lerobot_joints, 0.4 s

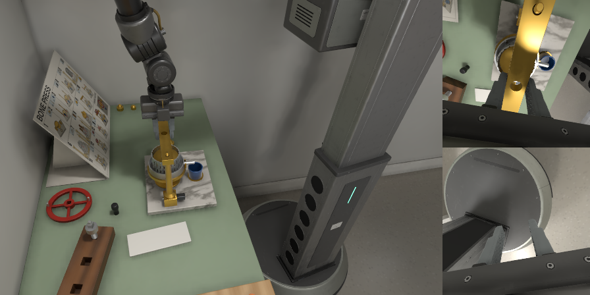R joints 5 7 -116 24 6 -5 -94, 83 -172 523, 3 23 -97, 47 -86 -19, 40. L joints 17 104 -95 127 -15 -23 83, 89 547 968, -2 1 -100, -19 -98 0, 30. Torso joints 924. Base. Camera -633 714 1572, 67 -33 -66, -39 -92 6
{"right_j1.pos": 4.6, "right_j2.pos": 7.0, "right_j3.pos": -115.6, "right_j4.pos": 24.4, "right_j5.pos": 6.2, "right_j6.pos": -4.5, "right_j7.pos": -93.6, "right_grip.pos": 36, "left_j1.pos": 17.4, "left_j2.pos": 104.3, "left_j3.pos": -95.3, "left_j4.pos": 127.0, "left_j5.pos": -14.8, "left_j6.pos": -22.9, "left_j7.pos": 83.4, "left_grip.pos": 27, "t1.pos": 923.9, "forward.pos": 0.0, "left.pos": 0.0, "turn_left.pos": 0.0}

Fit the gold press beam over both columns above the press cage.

{"right_j1.pos": 4.6, "right_j2.pos": 6.9, "right_j3.pos": -115.6, "right_j4.pos": 24.2, "right_j5.pos": 6.2, "right_j6.pos": -4.5, "right_j7.pos": -93.6, "right_grip.pos": 36, "left_j1.pos": 17.3, "left_j2.pos": 104.1, "left_j3.pos": -95.3, "left_j4.pos": 126.7, "left_j5.pos": -14.7, "left_j6.pos": -22.7, "left_j7.pos": 83.4, "left_grip.pos": 39, "t1.pos": 924.2, "forward.pos": 0.0, "left.pos": 0.0, "turn_left.pos": 0.0}
